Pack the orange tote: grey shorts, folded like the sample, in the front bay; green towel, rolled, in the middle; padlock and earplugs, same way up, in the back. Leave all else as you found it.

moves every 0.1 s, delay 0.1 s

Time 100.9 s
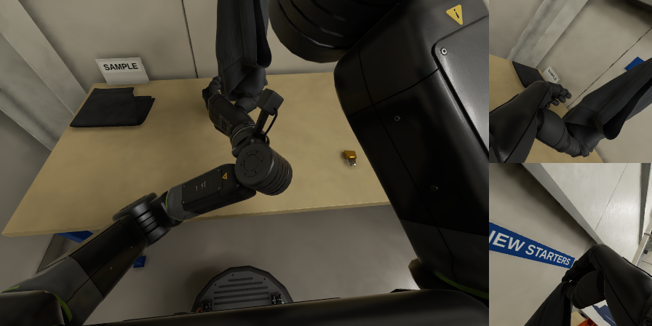C554 R501480399533562572544423546000t515534622i520546624m503543624r487547621l472549609e518509298 L497566348529513595595508470090t515505624i521401625m504401625r487400622l473404606e445608289 E495552

hold
hold
hold
R501498497 L499499499
hold
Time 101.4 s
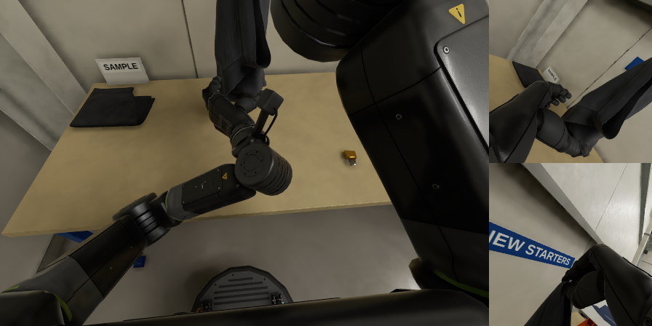C554 R501480399533562571544423546000t515534622i520546624m503543624r487547621l472549609e519509299 L497566348529513595595509470090t515505624i521401625m504401625r487400622l473404606e445608289 E495552

hold
hold
R500499497
hold
hold
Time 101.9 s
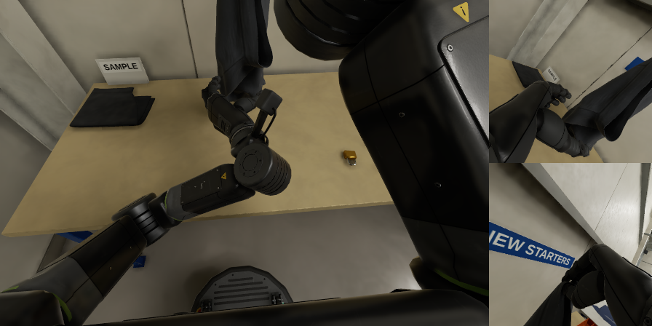C554 R501480398533562571544423546000t515534622i520546624m503543624r487547621l472549609e520508299 L497566348529513595595509470090t515505624i521401625m504401625r487400622l473404606e445608289 E495552

hold
hold
hold
hold
hold
